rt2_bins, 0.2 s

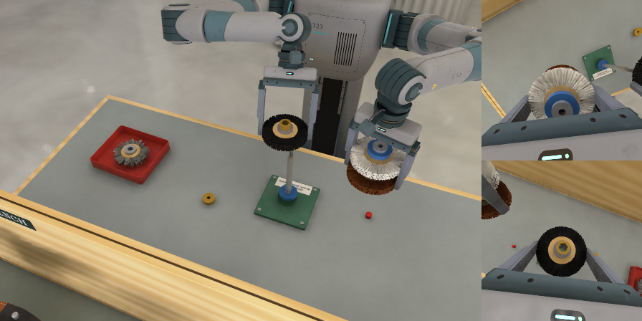R 630 -32 287, 52 9 -85, 17 -99 0, 116. L 704 201 298, 0 0 -100, -32 -95 0, 116. Base. Camera 1433 152 1082, -63 -24 -74, -33 94 -3

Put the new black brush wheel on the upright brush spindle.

0 130 135 122 128 128 130 38 128 128 128 128 128 128 38 128 128 128
